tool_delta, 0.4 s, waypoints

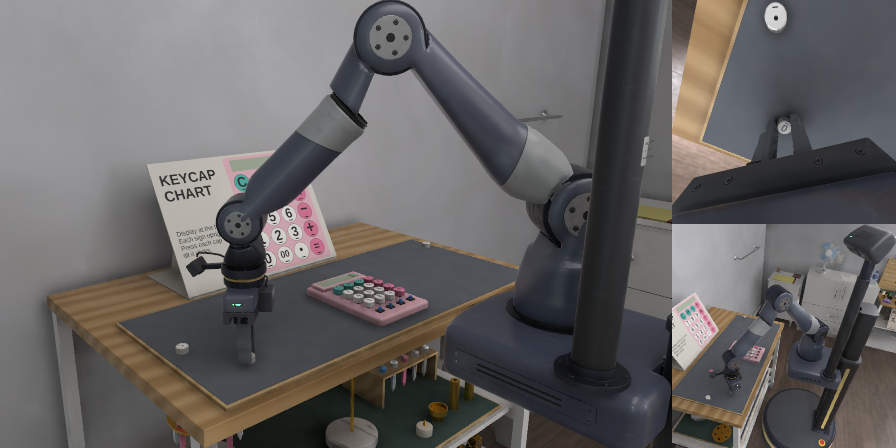R -141 449 871, 0 100 0, 3 0 100, 20. Base. Camera 474, 0 26 97, 100 -1 0

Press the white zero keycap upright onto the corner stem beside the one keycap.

R497503479500500504480
